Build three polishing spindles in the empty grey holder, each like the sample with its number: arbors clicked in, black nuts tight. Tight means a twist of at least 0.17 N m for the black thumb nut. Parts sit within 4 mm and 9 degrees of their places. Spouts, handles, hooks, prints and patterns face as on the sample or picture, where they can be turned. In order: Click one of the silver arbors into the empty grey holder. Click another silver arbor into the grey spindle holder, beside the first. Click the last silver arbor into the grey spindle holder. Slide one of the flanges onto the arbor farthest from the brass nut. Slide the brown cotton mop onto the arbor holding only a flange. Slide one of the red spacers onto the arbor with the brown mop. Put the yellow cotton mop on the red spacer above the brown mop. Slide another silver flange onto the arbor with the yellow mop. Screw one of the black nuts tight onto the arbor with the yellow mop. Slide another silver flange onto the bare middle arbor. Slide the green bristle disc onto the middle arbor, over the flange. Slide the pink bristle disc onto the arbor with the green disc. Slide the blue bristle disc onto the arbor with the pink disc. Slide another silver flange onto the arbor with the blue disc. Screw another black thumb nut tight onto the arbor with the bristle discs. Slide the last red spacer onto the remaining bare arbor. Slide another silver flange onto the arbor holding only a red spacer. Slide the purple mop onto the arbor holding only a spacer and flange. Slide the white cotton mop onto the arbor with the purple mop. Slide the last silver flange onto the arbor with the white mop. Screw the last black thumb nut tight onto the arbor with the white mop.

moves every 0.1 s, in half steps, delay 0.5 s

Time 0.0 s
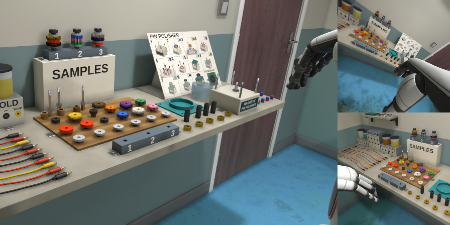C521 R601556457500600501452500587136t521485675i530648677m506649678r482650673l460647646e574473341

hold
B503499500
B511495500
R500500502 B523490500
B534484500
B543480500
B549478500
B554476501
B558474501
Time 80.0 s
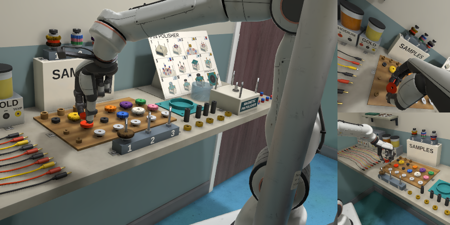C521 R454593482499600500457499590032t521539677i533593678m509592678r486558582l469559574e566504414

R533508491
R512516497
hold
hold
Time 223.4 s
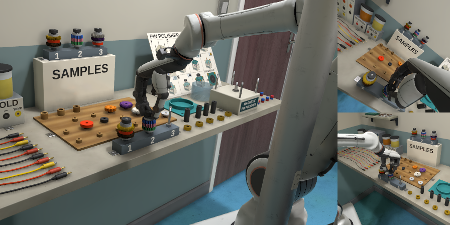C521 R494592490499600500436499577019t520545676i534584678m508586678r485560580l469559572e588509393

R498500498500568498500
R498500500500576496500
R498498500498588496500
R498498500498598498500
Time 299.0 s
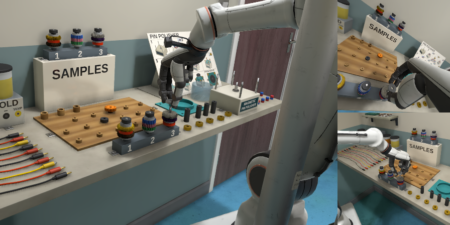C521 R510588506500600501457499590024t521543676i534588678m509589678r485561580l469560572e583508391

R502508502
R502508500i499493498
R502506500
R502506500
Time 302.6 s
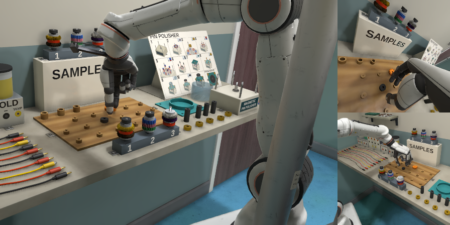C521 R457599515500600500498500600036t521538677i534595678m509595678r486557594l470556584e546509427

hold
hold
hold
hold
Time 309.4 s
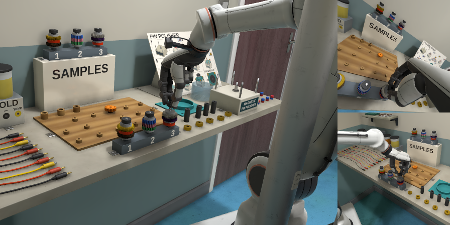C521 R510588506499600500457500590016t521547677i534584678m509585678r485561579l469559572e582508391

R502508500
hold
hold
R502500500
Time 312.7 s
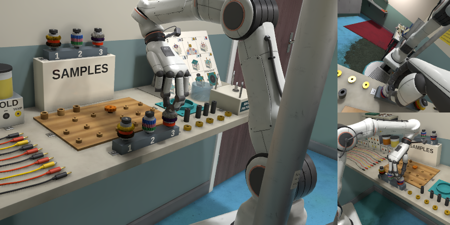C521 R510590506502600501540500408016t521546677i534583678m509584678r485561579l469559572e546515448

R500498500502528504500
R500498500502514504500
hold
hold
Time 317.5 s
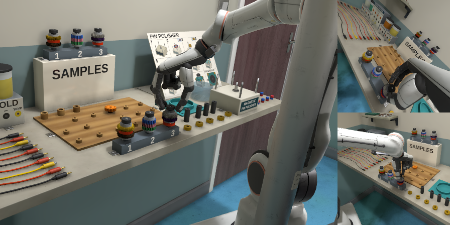C521 R510591506500600501402499519031t522540676i533592678m508592678r486557594l469556584e571504408

R500502500496410498500
R498500500496428498500
R500500500496452498500
hold
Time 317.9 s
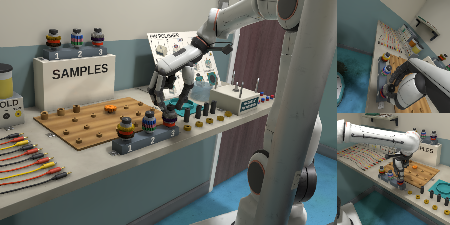C521 R510591506499600502410500456031t522540676i533592678m508592678r486557594l469556584e565506427

hold
R502500498498500498500
hold
hold
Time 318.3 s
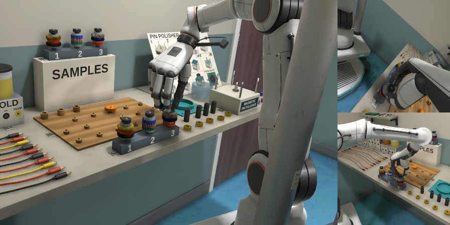C521 R510591506498600501446500416031t522540676i533592678m508592678r486557594l469556584e559510441

hold
hold
R504498498
hold
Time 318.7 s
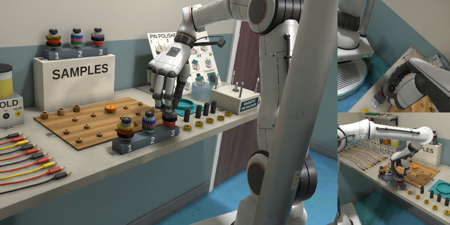C521 R510592506499600500448500415031t522540676i533592678m508592678r486557594l469556584e558510442

R502498498
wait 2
R502498498500506500500t500504500i500495500m501495500
R502498498500512500500
R502498498500514500500t500504500i500495500m500495500
R500498498502514500500t500499500i500495500m500495500
R500498498502520500500i500495500m500495500
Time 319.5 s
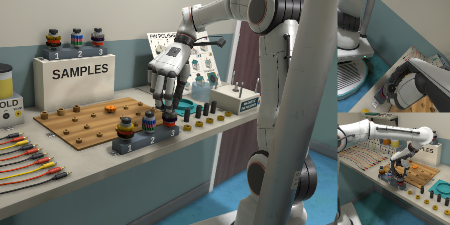C521 R510591506500600500448500415031t522540676i533592678m508592678r486557594l469556584e558510442

R502498498500528500500i500495500m500499500
R504500498500542500500t500504499i500499499m500498499
R504500500502558500500t501511498i499496498m499495498r500500497l501500498
R504498500502578502500t501517495i499493497m499491496r500500496l501501496
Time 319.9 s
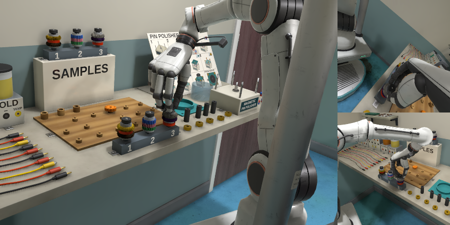C521 R510591506500600500440500420022t521543677i534586678m509586678r486557594l469556584e559509440

R504498498502590502500t502518495i498491497m499490496r500500496
R504498498504590500500r500500496l501501496
R504498498504586500500m500489496r500500496l501501497
R504498498504578500500r500501496l501501497
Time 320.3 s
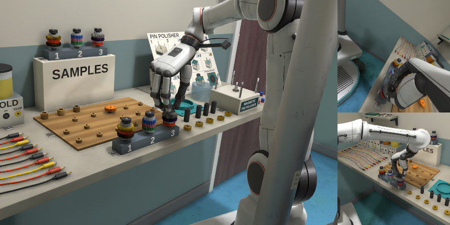C521 R510592506501600500418501442020t521544676i534583678m509586678r486557593l469556584e563507433

R504498498504570500500m500489495r500501496l500501497
R504498498504560500500
R504500498502556498500r500501496l500501497
R504500498502556498500
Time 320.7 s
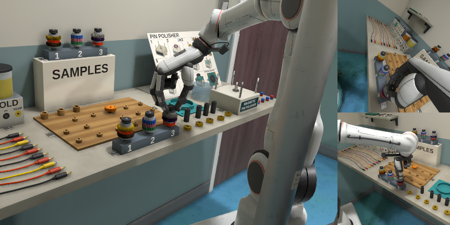C521 R510592506500600499400500505018t521545676i533583677m509586678r486557587l470557579e569504413

R504500498502550498500m499488495r499501497l500501497
R504500496502544498500
R504500496502542498500r499502498
R504500498502544498500
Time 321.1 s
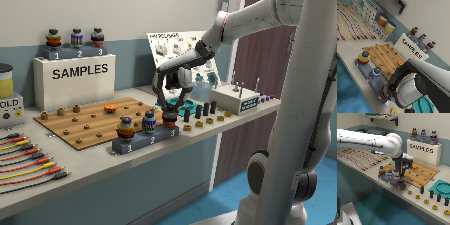C521 R510592506499600499414500551018t521546676i533583677m509586678r486558583l469559575e574505399

R504500498500544498500
R504500496500544498500
R504500496500544496500
R504500496500544496500
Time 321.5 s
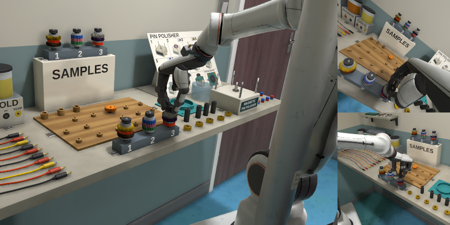C521 R510591506499600500437499578018t521546676i533583678m509586678r486559580l469560573e579507392

R504500498498544498500t501515496
R504500498498546498500
R504500496498558496500
R504500496500572496500
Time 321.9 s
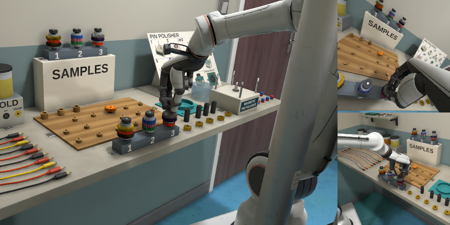C521 R510591506499600500467499594018t521546676i534584678m509586678r485560580l469560572e583508392

R504500498500580498500
R504498498498590498500
R502498498496600496500
R502500498496606496500
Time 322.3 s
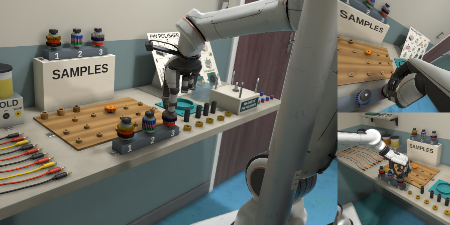C521 R510591506499600500504500600018t522546676i534584678m509586678r485560580l469560572e583507398

R502500498498610498500
R502498496498608500500
R502498496496610500500
R502498498496612500500t499516495
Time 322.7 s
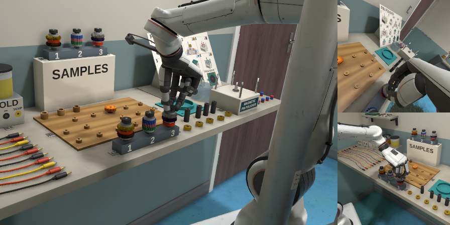C521 R510591506499600501566500575018t522546676i534584678m509585678r485560580l469560572e570504412

R502498498496610500500
R502498496498608502500
R500498496498608502500
R500498498498602502500
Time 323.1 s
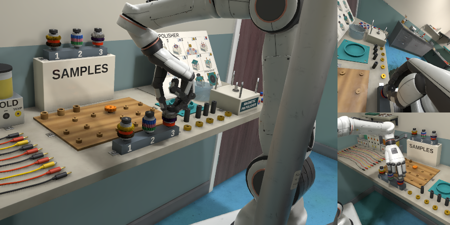C521 R510592506499600502600501502018t522545676i534583678m509585678r485560580l469560572e551508429

R500498498498592502500
R502498498500588502500
R502498498500586502500
R500498498500580504500
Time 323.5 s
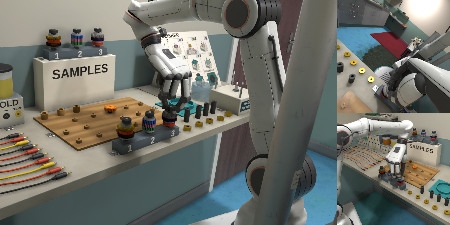C521 R510592506501600501567501426018t521545676i533583678m509585678r485560580l469560572e545514444

R500498498502566504500
R500496498502544502500
R500496498502520502500
hold
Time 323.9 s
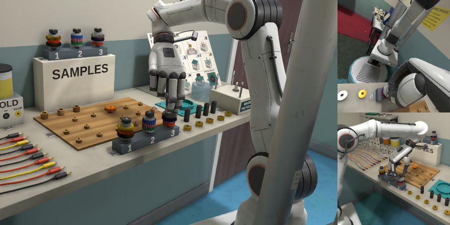C521 R510592506501600500505500400017t520545676i533582677m509585678r485560580l469560572e550514449

hold
R500498498500500500500
hold
Rt502516495i499493498
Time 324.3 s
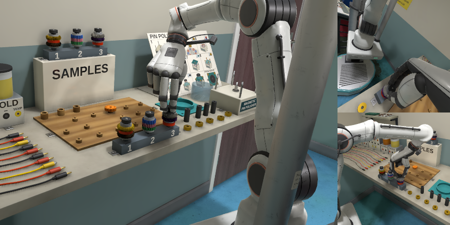C521 R510592506501600500470500405017t520545676i533582677m509585678r485560580l469560572e555512446

hold
Rt502515496i499494498m500490496
R500498498502494500500t500507498i499497499m500495498
R500498498502488500500t499500500i499500500m499500500
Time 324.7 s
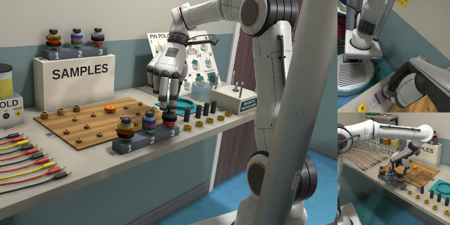C521 R510592506500600499469500405017t520545676i533582677m509585678r485560580l469560572e555512446

R500498498500480500500t500499500i500501500m500501500
R500498500500474500500t500499500i500502500m500502500
R500498500500462500500t499498500i500502500m500503500r501500500l499500500
R502498498500446500500t499496500i500503500m500504500
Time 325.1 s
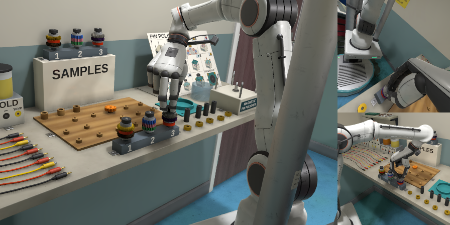C521 R510592506500600500470500404018t521545676i534583678m509585678r485560580l469560572e555512446

R500500498500428500500t499496500i500503500m500504500
R500500498500416498500t500498500m500502500
R500500498500410498500t500501500i500504500m500502500r499498503l502498503
R500500496500400498500t501502500r499497509l501499505
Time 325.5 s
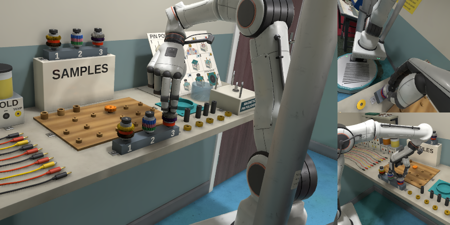C521 R510592506499600500490500401023t521542676i534586678m509587678r486560580l468560572e552513447

R502498496500390496500r499499507l501499506
R502498498502390496500i500501500r500499504l502496505
R502498498500388498500i500501500r500500503l502497505
R504496498500388498500r500500503l501498504
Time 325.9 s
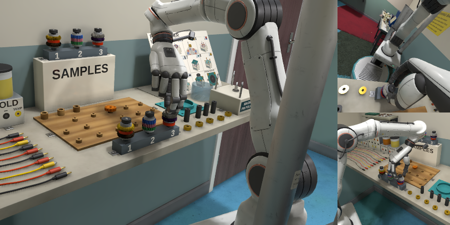C521 R510592506498600500547501411030t520539676i534589678m509591678r486560580l468559573e547515447

R504496498502386498500r500500503l500501504
R502496498502390498500r500500503l500500502
R502496498502390498500r500500503l500500502
R504496498502392500500r500500502
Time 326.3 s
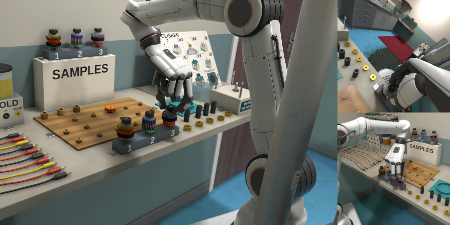C521 R510592506498600500596501474030t521541676i534592678m509592678r486557588l470555580e547510436

R504496498502390500500
R504496498502394500500
R502498498502400502500
R502498498502416502500
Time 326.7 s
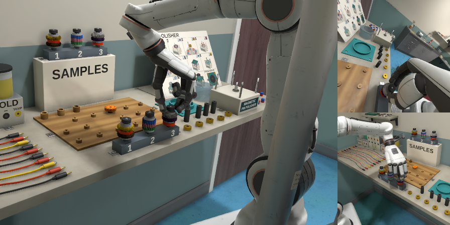C521 R510592506500600499584501554030t521541676i534592678m509592678r486558592l470555584e562505419

R504496500504434502500
R504496500504444502500
R504498500502448502500
R502498500502450500500
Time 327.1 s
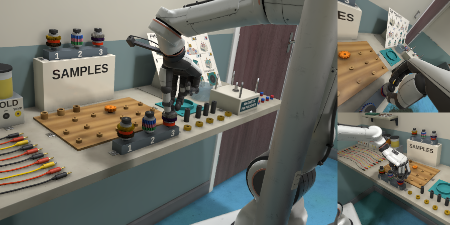C521 R510592506500600498521502598030t521541676i534592678m509592678r486558593l469555585e580505402

R504500500502454500500
R504498500502456502500
R504498502500456502500
R502498502500456500500
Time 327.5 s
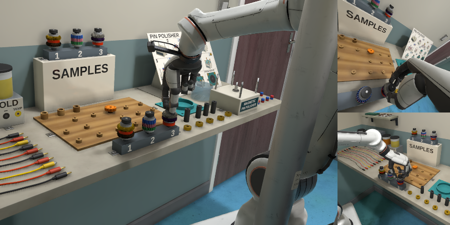C521 R510592505500600499476501597030t521541676i534592678m509592678r486558593l469555585e583507394

R502500502500454500500
R502500500500454500500
R502500500500452502500
R502500500500452502500
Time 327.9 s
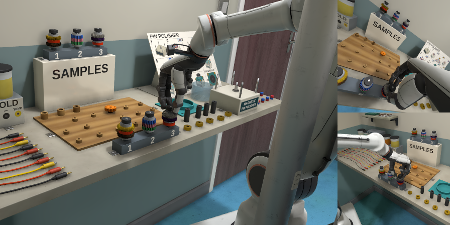C521 R510591506500600500446500584030t521541676i534592678m509592678r486558593l469555585e581507392

R502500500500452502500
R500500500498444500500
R500500500498434500500
R502502502498430500500
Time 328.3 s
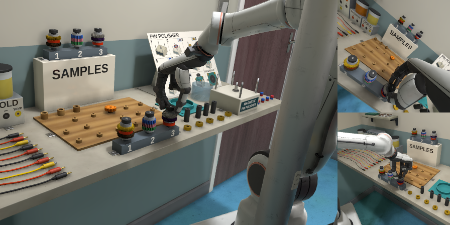C521 R510591506500600501420500560030t521541676i534592678m509592678r486558593l469555585e576506396

R502502500498422500500
R502500500498412500500
R502500500496406500500
R500502500496402498500
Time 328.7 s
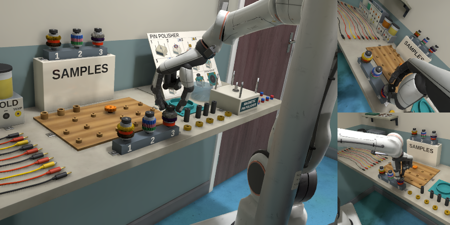C521 R510591506500600501402500522030t521541676i534592678m509592678r486558593l469555585e571505406

R500502500496406498500
R500502500496424498500
R502502498496446496500
R502500498498472496500
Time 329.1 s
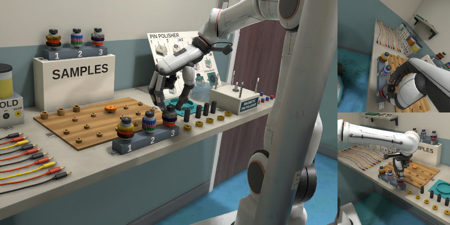C521 R510591506499600502409500459030t521541676i534592678m509592678r486558593l469555585e566505426

hold
hold
R502500498498506498500t500501500i500498500m500497499
R502500498498512500500t500505500i500495500m500494499
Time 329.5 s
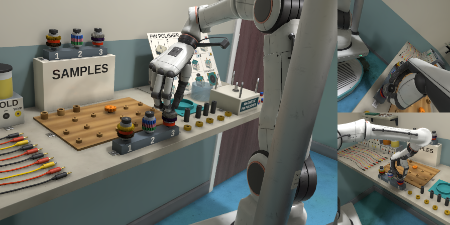C521 R510591506499600501445500416030t521541676i534592678m509592678r486558593l469555585e559510441

R502498498500514500500i500495500
R502498498502516500500t500504500i500495500m500495500
R502498498500520500500t500499500i500495500m500496500
R502498498500526500500i500498500m500496500
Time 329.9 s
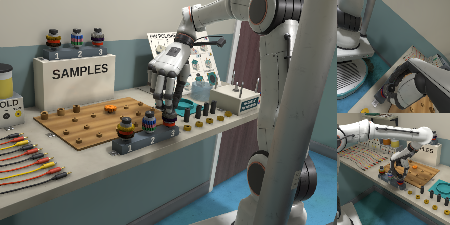C521 R510591506500600500447500415029t521541676i534592678m509592678r486558593l469555585e558510442

R502500498500542500500t501507498i499497499m500498499
R504500498502560500500t503522494i498491497m500492496r500500497l501501497
R504498498502578502500t505535488i497485494m499487493r500500496l501501496
R504498498502590502500t505537486i497483494m499483492r500500496
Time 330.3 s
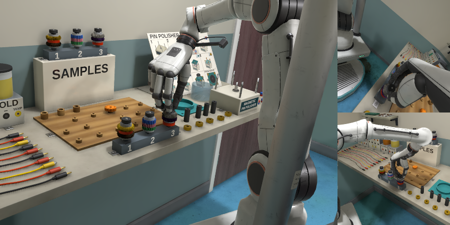C521 R510591506500600500436500423021t520543677i534586678m509585678r486558593l469555585e560509439

R504498496502590500500i497482493m499482491r500500496l501501496
R504498496504584500500r500500496
R502498496504580500500t507535486r500501496l501501497
R502498496504570498500m499481491r500501496l500501497
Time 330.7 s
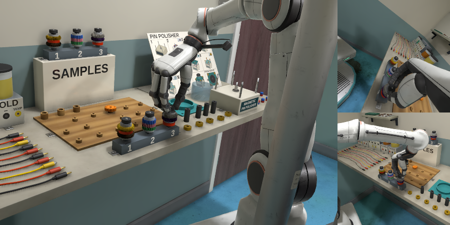C521 R510592506500600499410500457018t520546676i534585678m509585678r486558591l470556582e565506429

R502498496502560498500
R502500496502556498500t508535487r500501496l500501497
R502500496502554498500
R502500496502550498500t509535487r499501497l500501497
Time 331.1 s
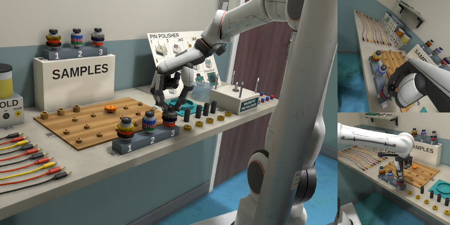C521 R510592506499600499402500520017t518547676i534584678m509586678r486558586l470557578e570504409

R502500496500546498500
R502500496500544498500r499502498
R502500496500544498500
R500500496500542496500
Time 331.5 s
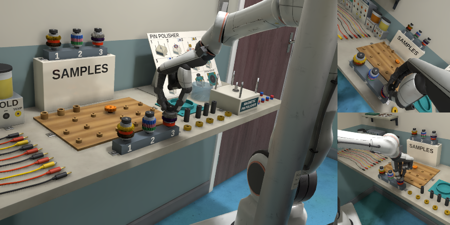C521 R510591506499600500420499559017t519547676i534584678m509586678r486559582l470558574e575506396

R500500496500542496500
R500500496498544498500
R500500498498546498500
R500500498498546498500
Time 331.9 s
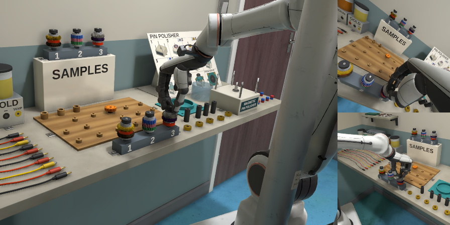C521 R510591506499600500445499583017t520547676i535585678m509586678r485560580l469559572e580508391

R500500498498546498500
R500500498498558498500
R500500498498570498500
R500500498498580498500
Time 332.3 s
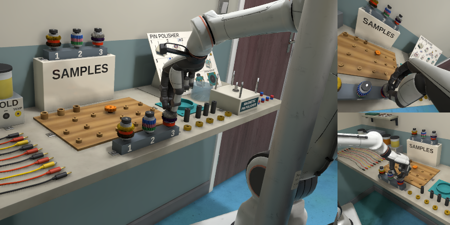C521 R510591506499600500475499597017t520547676i535585678m509585678r485561579l469559572e584508393

R500498500498592498500
R500498500498600498500
R498498500496606498500
R500498502496610498500
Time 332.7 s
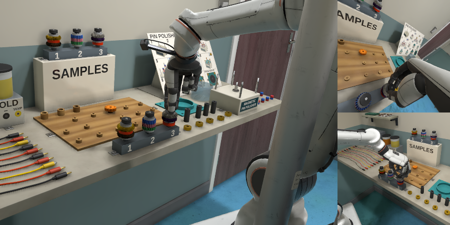C521 R510592506498600501518500598017t521547676i535585678m509585678r485561579l469559572e582506400

R500498502496612498500
R500498502498612498500
R502498502498612500500
R504498502498610502500
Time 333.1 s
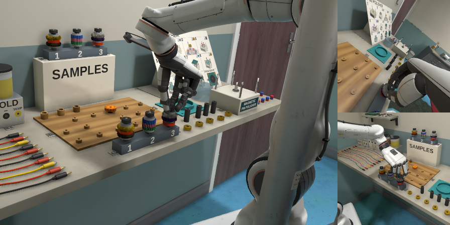C521 R510592505499600501580500561017t522547676i535585678m508584677r485561579l469559572e565504416

R504498502498610502500
R504498502500608500500
R504498500500602500500
R506498501500598502500
